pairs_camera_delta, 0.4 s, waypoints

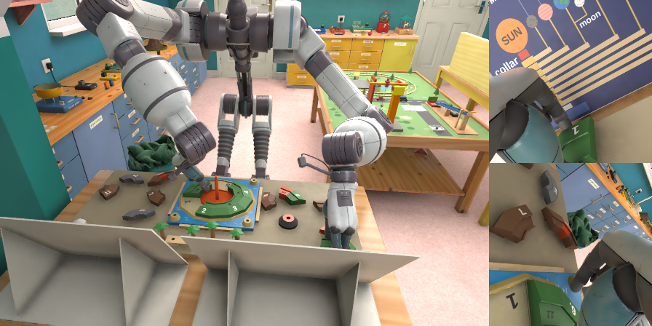R -152 59 1025, 30 64 71, -67 -39 63, 37, tips 22 18 154, 21 97 155, 9 54 92. L 224 213 799, 1 86 51, 1 -51 86, 30, tips 21 -23 153, 22 -92 155, 9 -53 83. Base. Camera 648, 0 -85 -52

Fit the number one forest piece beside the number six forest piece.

R: position x=-57 y=-26 z=-33 rotation rx=-4.9 ry=-29.3 rz=-14.8 grip=+2 thumb thumb_x=+0 thumb_y=-1 thumb_z=+0 index index_x=+1 index_y=+1 index_z=+0 middle middle_x=+0 middle_y=+0 middle_z=+0 | L: position x=-94 y=-55 z=+22 rotation rx=+0.4 ry=+14.8 rz=+9.2 grip=-15 thumb thumb_x=+1 thumb_y=-14 thumb_z=-2 index index_x=+2 index_y=+14 index_z=-2 middle middle_x=+0 middle_y=-1 middle_z=-3 | base forward=+0 left=-1 turn_left=+0.0
